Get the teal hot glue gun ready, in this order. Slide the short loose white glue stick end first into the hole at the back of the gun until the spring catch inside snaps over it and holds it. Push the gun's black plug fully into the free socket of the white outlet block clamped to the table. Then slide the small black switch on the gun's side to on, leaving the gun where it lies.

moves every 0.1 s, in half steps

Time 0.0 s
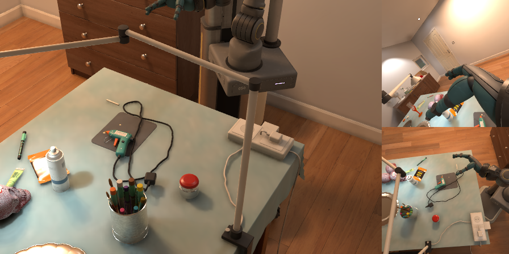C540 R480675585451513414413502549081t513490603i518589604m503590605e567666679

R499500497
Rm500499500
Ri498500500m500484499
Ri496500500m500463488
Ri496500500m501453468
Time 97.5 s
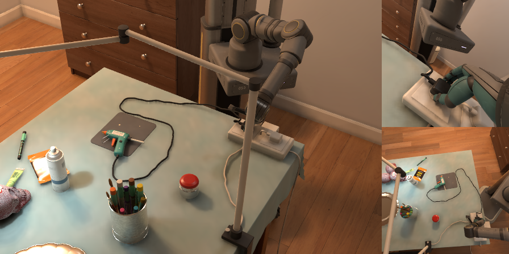C540 R556784585477596514551500586029t515518604i518559605m504560604e593709615

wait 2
R496518499
R496510499
R497506498
R497502498t503540482i498473490m500487496
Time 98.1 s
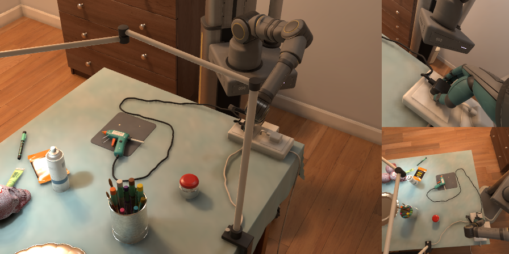C540 R556784585477596514551500586029t515518604i518560605m504560604e593709615

Rt501514497i499490498m500495499
Rt500499500i499500500m500500499
Rt500499500i499501500m500501500
Rt500498500i500501500m500501500
R497502501t500498500i500501500m500501500
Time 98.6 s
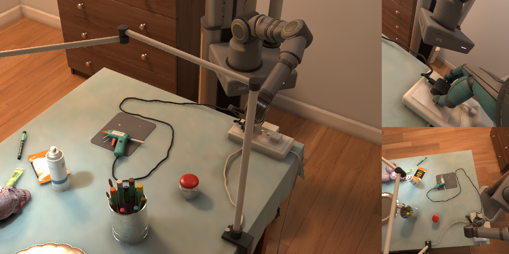C540 R556784585477596514551500586034t514516604i518563606m504563605e592708615

Rt500494500i500504500m500505500
Rt499490500i500511499m500513500
Rt499493500m499512500
Ri500504500m499510500
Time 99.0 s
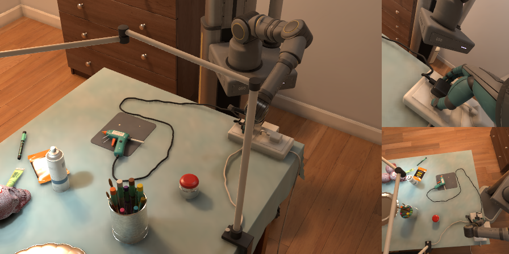C540 R556784585477596514551500586051t514508604i518571605m504573605e592708615

R500498500t499498500i499500500m499507500
R500490500t499495500i499503500m499510500
R500478500t499497500i500502500m500506500
R498460499t500493500i500508500m500505500
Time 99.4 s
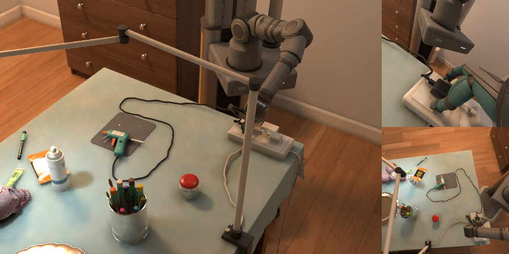C540 R556783585477596514551500586061t513504604i518574605m503583605e593708616

R498446499t500494500m500501500
R498438499m500499500
R500440500m500497500
R500456500
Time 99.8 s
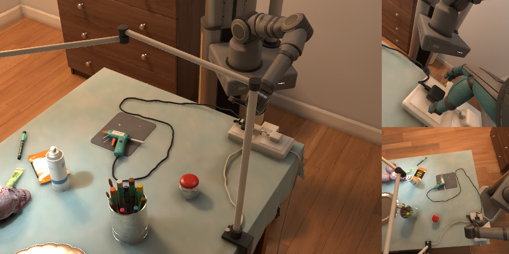C540 R556774585477596514551500586070t513499604i518580605m503582605e592703618

hold
hold
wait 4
R498500499
R496500499
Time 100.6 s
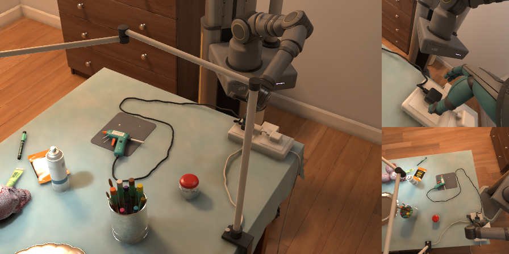C540 R556771585477596514551500586070t513498604i518580605m503581605e592702618

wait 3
R500500500
hold
Ri500501500
Rt514507502i501507498m500503501
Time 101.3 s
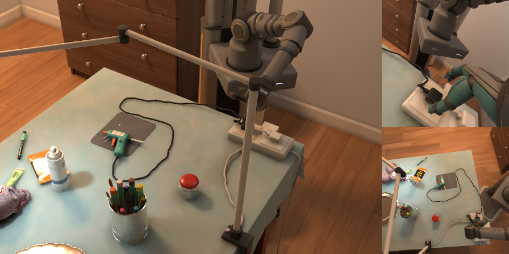C540 R555771585477596514551500586070t513498604i518581605m503581605e592702618

Rt539529496i502518494m500514500
Rt548552481i503528487m500532493
Rt532568465i504530481m500539484
Rt500564462i503521483m501531482
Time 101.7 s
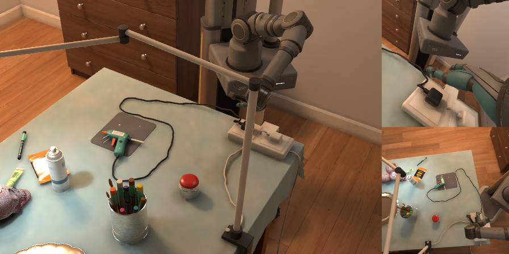C540 R555771585477596514551500586046t566556582i521612590m503617596e592702618

Rt486542473i502512489
Rt488517490i500503497m500505496
Rt497501501i497491509m500494505
Rt496489508i492467522m499461518
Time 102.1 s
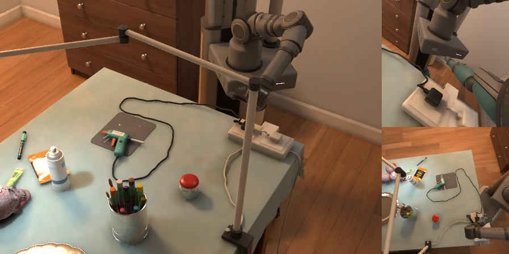C540 R555771585477596514551500586023t553582566i520613589m504622592e592702618

Rt488478511i493440522m500423503
Rt477468506i496434512m501424474
Rt472464496i499456502m502450461
Rt478474493
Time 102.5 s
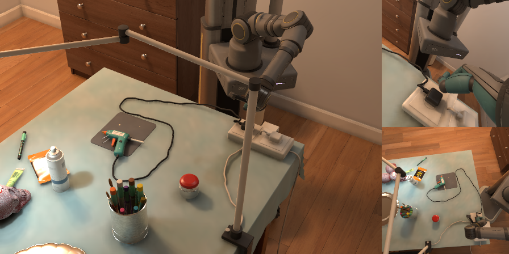C540 R555771585477596514551500586000t528548572i514547607m505538572e592702618

Ri500492498m501496490
Rt494494497i500497499m501499494
R496500499497502501500i500497499
R478498497489514498500t499498499i500497499e492496497
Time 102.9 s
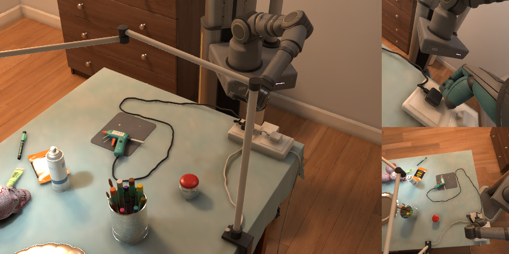C540 R555771585477597513551500586000t519538568i514542605m506536563e592702618

R455494496481530497500e482488495
R438492495473542494500
R430492496468548493500
R428492495466548494500
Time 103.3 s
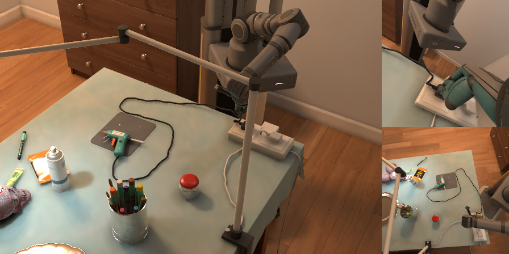C540 R546770584483598504569510572000t518537568i514541605m506536563e588699617

R428492495466548494500
R430492496466548494500
R430492496467550495500
R430494496467550495500
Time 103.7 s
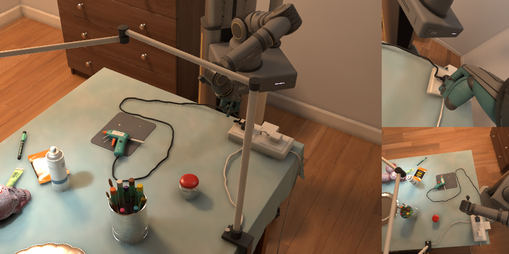C540 R535769583485598489586518548000t518537568i514540605m506536563e581694617

R431494494467550495500
R431494494466548494500
R431492494466548494500
R430492496466548494500
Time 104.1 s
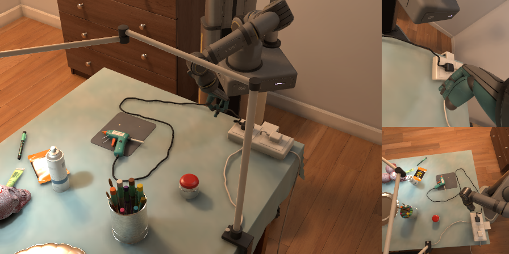C540 R524768581484596475596521519000t518537568i514540605m506536563e574691616

R431492494466550494500e460488499
R431494494467550495500
R431494494467550495500
R433494496467548495500
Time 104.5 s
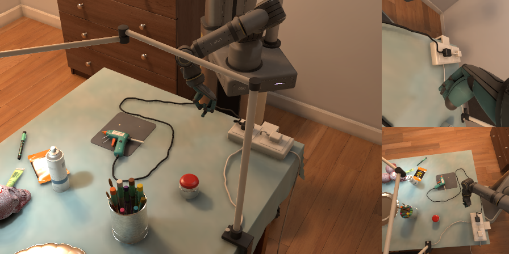C540 R513767580479591463598518488000t518537568i514540605m506536563e567689616

R433494496466548494500
R432496493467548492500
R430498493468550490500
R428502492474550485500
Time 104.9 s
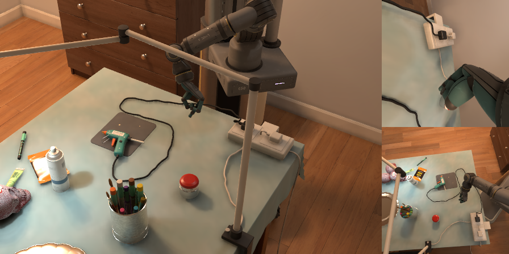C540 R503767579473585455592510463000t518537568i514540605m506536563e560687617

R425504493477550480500
R424508492481548475500
R422512491483548472500
R422514491484548467500e433530488
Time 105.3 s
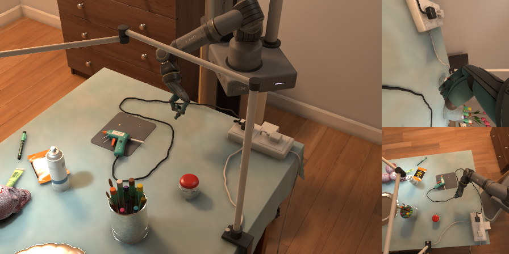C540 R489768577471583453577491437000t518537568i514540605m506536563e550689616

R422514491484548467500
R422516491484548467500
R422516491485548468500
R422514491485546468500
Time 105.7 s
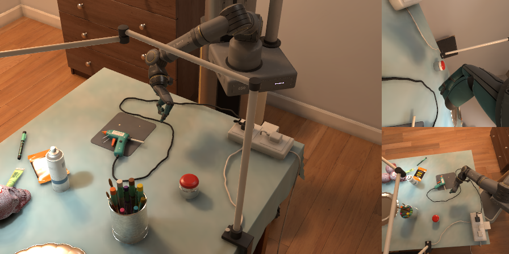C540 R477771576474585454554473420000t518537568i514540605m506536563e539694615

R422514491485546468500
R422514491484546467500
R422516491484548467500
R424514492484548467500
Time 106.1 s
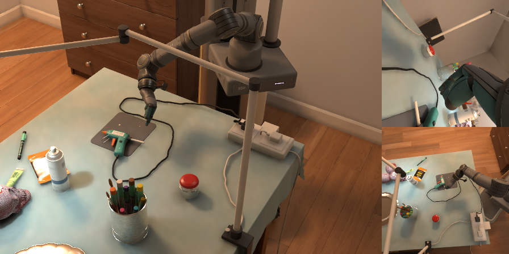C540 R464773574478585453526458413000t518537568i514540605m506536563e530698616

R424514492486548467500
R422514493486548467500
R421516492485548468500
R422516491485548468500e469532506
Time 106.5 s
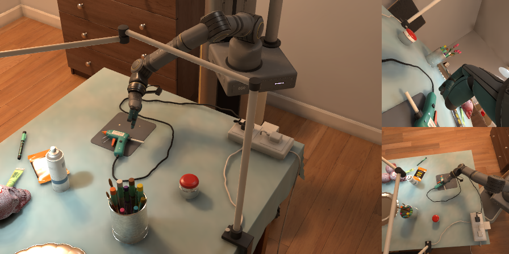C540 R452776573481585451494450414000t518537568i514540605m506536563e523702618

R426514491484546470500
R447510493489534478500
R471504497
hold
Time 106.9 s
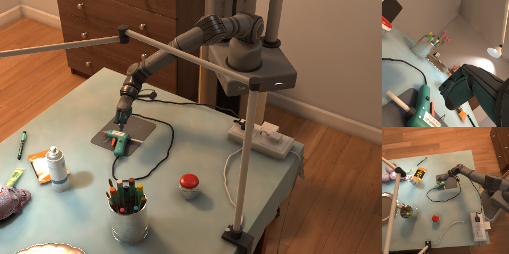C540 R444777572483585449473447420000t518537568i514540605m506536563e520706619

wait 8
R503498499
hold
hold
hold
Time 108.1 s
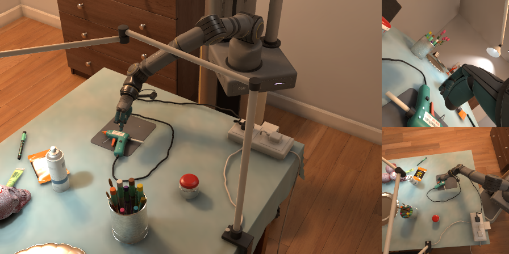C540 R444777572483585450473447420000t518537568i514540605m506536563e520706619

R499518494
R498536489
R497548486503500499500
R497546486
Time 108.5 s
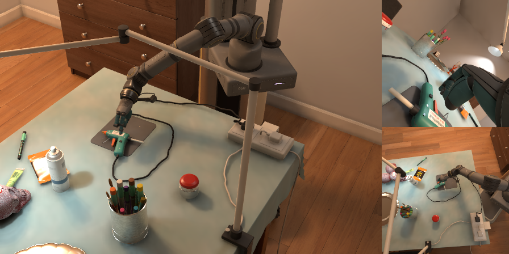C540 R443781571483585450473447420000t518537568i514540605m506536563e519709618

R500534490
R499524494
R499516497
R499514497
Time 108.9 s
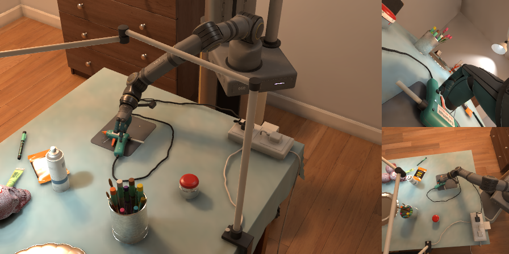C540 R443786569483585450473448419000t518537568i514540605m506536563e517713618

hold
hold
R499504497
R499504494
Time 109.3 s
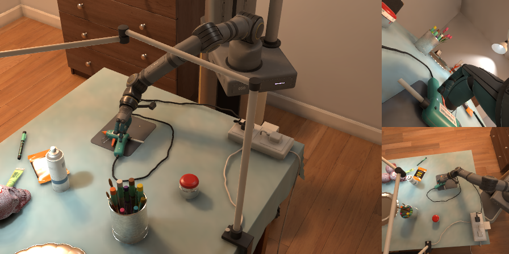C540 R443787569483585450473447419000t518537568i514541605m506536563e517713618

R497502491i500499500
R498502489
R497504486i500499500
R496504488i500499500
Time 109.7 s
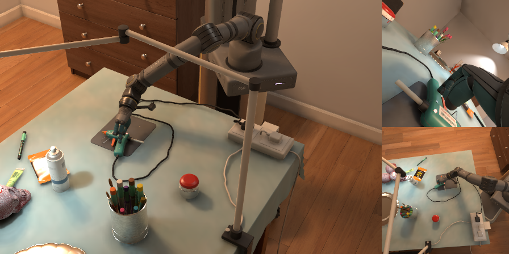C540 R442787568483585450473447419000t518537568i514540605m506536563e517714618

hold
R499504494
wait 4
Ri500502501
hold
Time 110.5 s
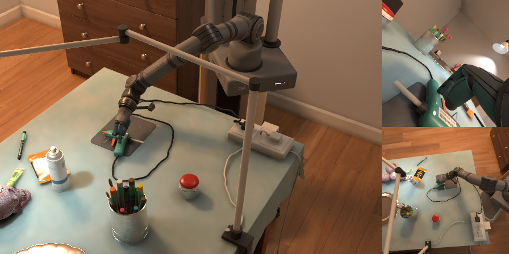C540 R442787567483585450473447419000t518537568i515538604m506536563e517714618

R501502498i499503501
R503492499i499504501
R503480502
R505460511i499503501
R508442520
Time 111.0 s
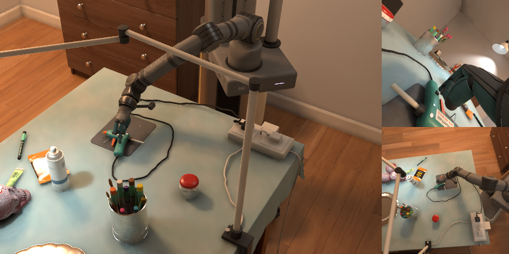C540 R442784567483585451473448419000t518537568i515540604m506536563e518712618

R511432529i500501500
R513434531
R510452524
Ri500499500
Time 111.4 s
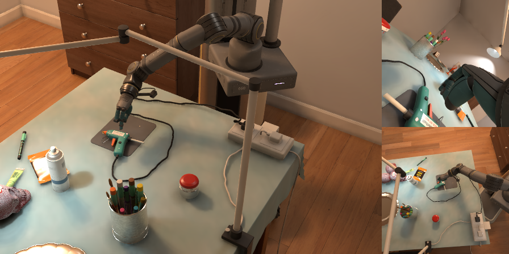C540 R444774572483585450473447419000t518537568i515540604m506536563e521704619

R502490504i500498500
Ri500499500
R501498498
Ri500501500
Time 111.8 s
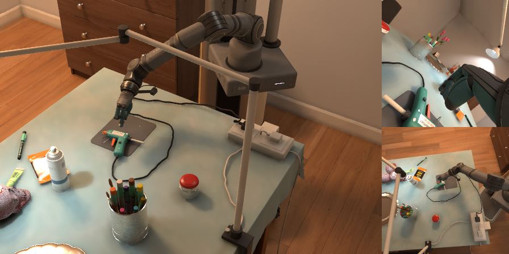C540 R444773573483585451473448419000t518537568i515540604m506536563e521703619

hold
hold
hold
Rt500501502i499504502
Rt499499515i499516504m499501509
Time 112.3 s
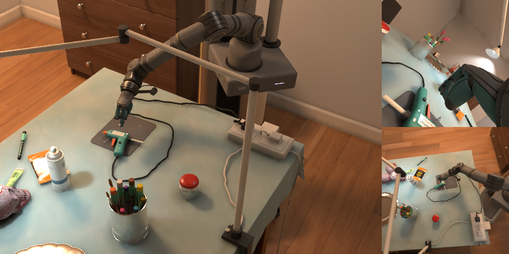C540 R444773573483585450473448419000t518537569i514540605m506536563e521703619

Rt497484532i500533504m498510527
Rt496464534i502540501m498535540
Rt496456521i504535496m499546532
Rt498468506m500542515
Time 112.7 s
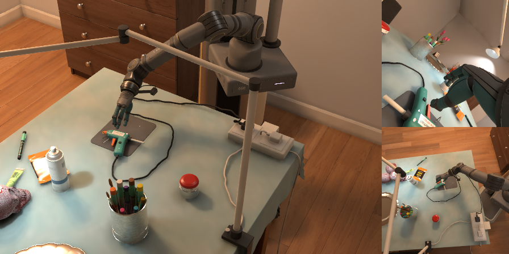C540 R444773573483585450473448419051t514508605i516578607m503564603e521703619

Rt499482498m500525502
hold
hold
hold
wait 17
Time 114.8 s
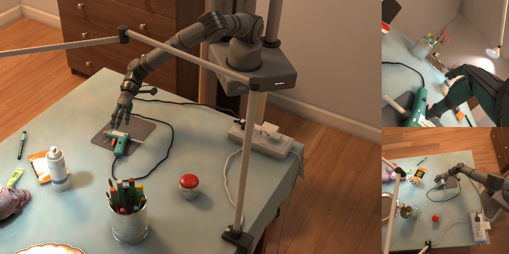C540 R444773573483585450473448419081t513490603i517586605m503589605e521703619

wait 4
R505478511
R508456520
R511438529e523458509
R514434533
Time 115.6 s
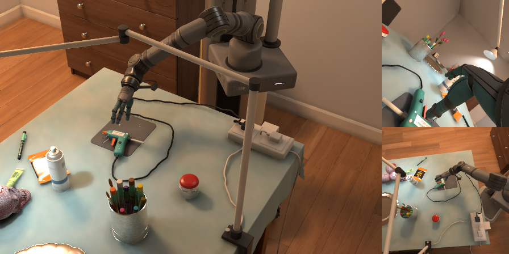C540 R445768575483585450473448419081t513490603i517586605m503589605e523699620

R512432535
R514436533
R510454524
R507474512
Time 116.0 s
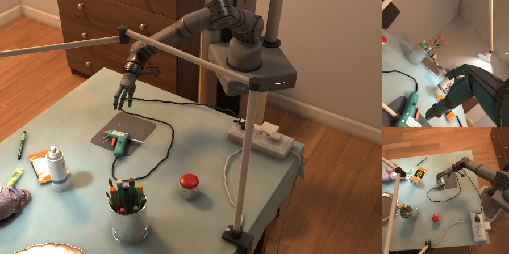C540 R447758580483585450473447419081t513490603i518587605m503589605e526692623

hold
hold
hold
hold
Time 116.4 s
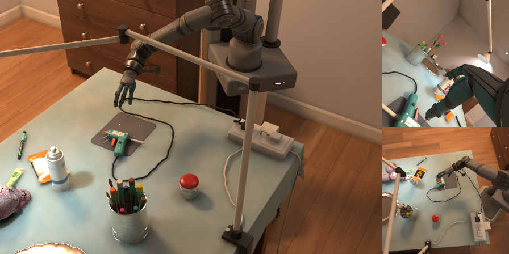C540 R447757581483585451473448419081t513490603i518587605m503589605e527691623

hold
hold
hold
hold
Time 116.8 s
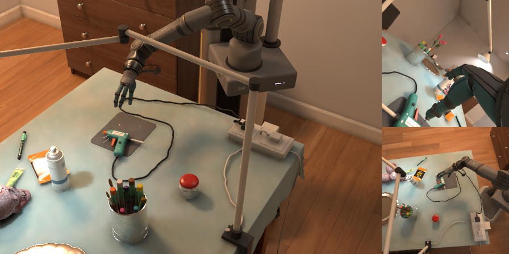C540 R447757581483585450473448419081t513490603i518587605m503589605e527691623

hold
hold
hold
hold
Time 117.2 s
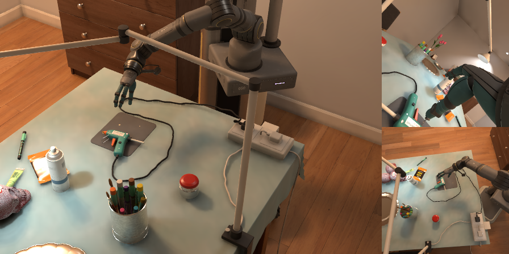C540 R447757581483585450473448419081t513490603i518587605m503589605e527691623

done
